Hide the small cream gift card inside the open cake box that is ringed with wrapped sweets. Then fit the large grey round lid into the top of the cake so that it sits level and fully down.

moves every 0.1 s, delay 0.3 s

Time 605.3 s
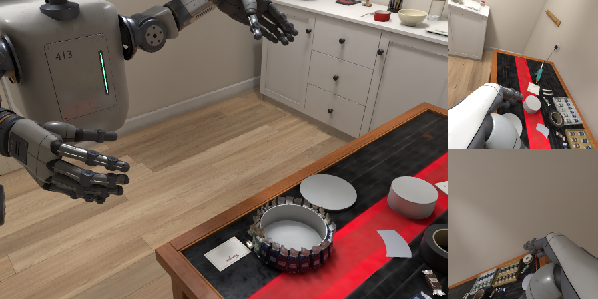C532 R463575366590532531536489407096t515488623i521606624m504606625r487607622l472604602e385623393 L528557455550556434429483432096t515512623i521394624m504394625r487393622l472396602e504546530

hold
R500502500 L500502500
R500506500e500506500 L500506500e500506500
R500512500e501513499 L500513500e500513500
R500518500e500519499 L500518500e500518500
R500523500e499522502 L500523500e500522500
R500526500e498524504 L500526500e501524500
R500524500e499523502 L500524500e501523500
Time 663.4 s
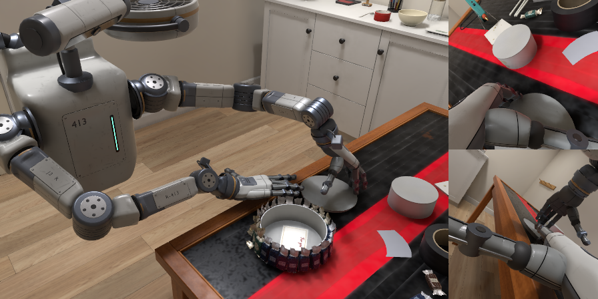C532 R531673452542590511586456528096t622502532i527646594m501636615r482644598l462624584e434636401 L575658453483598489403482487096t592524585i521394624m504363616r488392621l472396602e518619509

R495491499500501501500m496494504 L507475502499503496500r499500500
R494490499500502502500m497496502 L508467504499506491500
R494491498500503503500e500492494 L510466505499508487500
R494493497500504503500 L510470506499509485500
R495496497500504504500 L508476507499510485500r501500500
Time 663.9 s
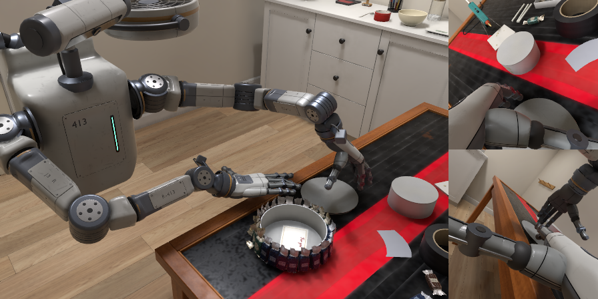C532 R528671452542590511586457527096t622501532i527646594m505640614r482644598l462624584e433636399 L578653454485598489402484489096t592524585i521395624m504363616r488393621l472396602e518618508

R495498497500503504500 L508481507498510485500
R496499498500503503500 L508483507498509485500
R496499497500503503500 L507484506499509485500
R496500497499503503500 L506486506499510485500
R496500497499503503500 L506488507499509486500
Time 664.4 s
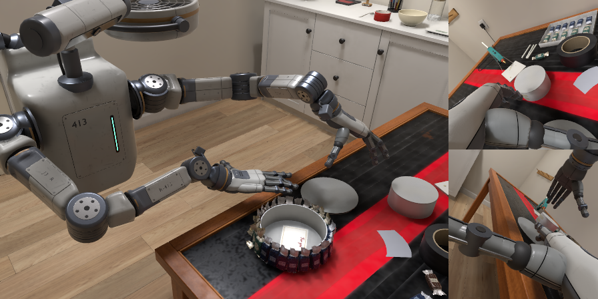C532 R525668451537592508590462521096t622501532i527646594m504638615r482644598l462624584e433633397 L583639457507599488400508504096t592524585i521395624m504363616r487393621l472396602e515614517

R497500498500503503500 L505491506498507488500
R498501498500502503500 L504493504499506491500
R499501499500501502500 L502496502499504494500
L501498501
L501500501500500499500
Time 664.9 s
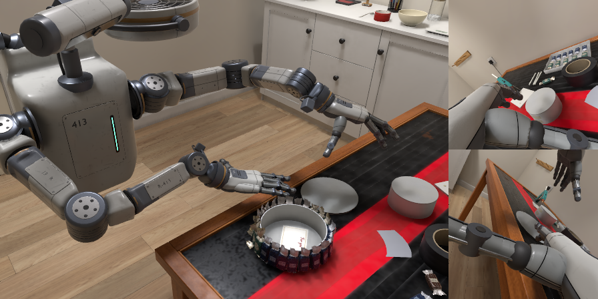C532 R522668449532595506593468516096t622501532i527646594m504638615r482644598l462624584e433632397 L588630460534592482410537522096t592524585i521395624m504363616r488393621l472396602e510609528

hold
L500500500
hold
L499500499499500501500
L499501497497500502500
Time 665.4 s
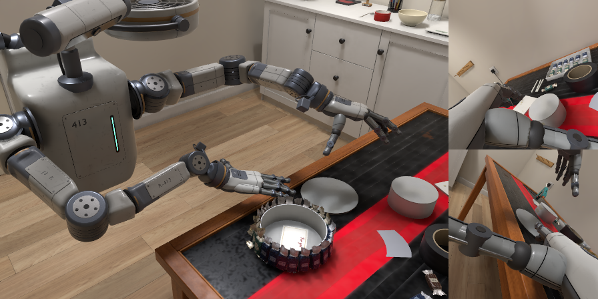C532 R522668448530595505594469515096t622501532i527646594m504638615r482644598l462624584e433632397 L589629461538590480413542525096t592524585i521395624m504363616r488393621l472396602e508607530

L498500495495500503500
L496500493492500505500
L495500491489500507500
L494500489487499509500
L492498487484499511500
L491496485481499512500
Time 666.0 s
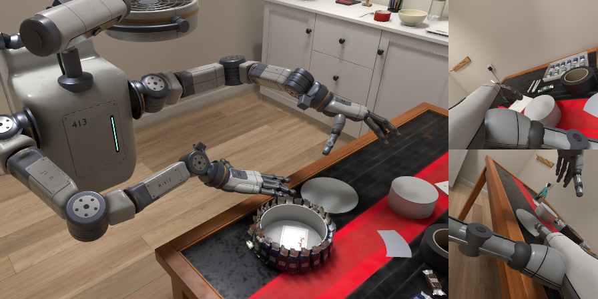C532 R522668448530595505594469515096t622501532i527646594m504638615r482644598l462624584e433632397 L587629459534590473411540522096t592524585i521395624m504363616r488393621l472396602e508607530

L490494484479498514500
L490492483477497516500
L490488482474497518500
L490484483473497519500
L491480483471496521500
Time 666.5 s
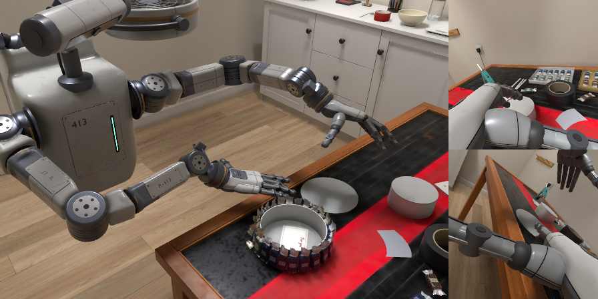C532 R522668448530595505594469515096t622501532i527646594m504638615r482644598l462624584e433632397 L582627450516583446404525509096t592524585i521395624m504363616r488393621l472396602e508607530

L493477484469495524500
L495473487467495526500
L497469490466494527500
L500467494465494529500
L504465498464494531500
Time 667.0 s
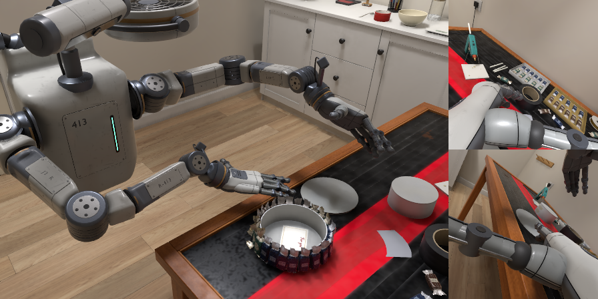C532 R522668448530595505594469515096t622501532i527646594m504638615r482644598l462624584e433632397 L577617439496546411401488498096t592524585i521395624m504363616r488393621l472396602e509607530

L508464503464494532500
L511464507462494534500
L515466512462494535500
L519469516462495535500
L522473520461495536500
